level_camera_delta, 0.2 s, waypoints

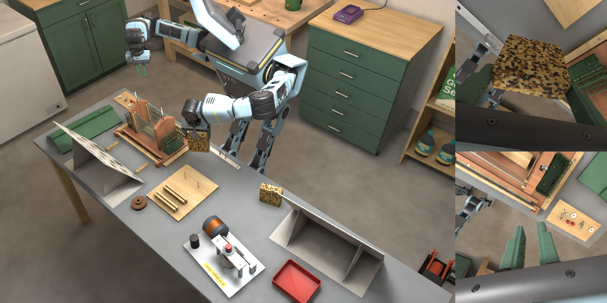R -461 1123 1651, 0 100 0, -100 0 -2, 17. L -173 1245 1319, 4 97 26, -99 0 14, 98. Base. Camera 1440, -2 72 70, 100 3 0

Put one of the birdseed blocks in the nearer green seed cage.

R500500500 L454484532500464500489 B500500500
